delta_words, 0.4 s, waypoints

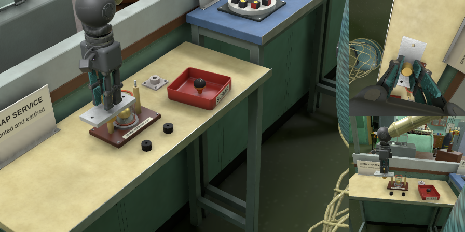R -202 749 1154, -1 100 -1, -78 -1 63, 24. Base. Camera 918, -3 58 82, 100 6 0

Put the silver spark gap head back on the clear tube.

R right 13 up 29 away 77 tipaway 0 close 24 B500500500
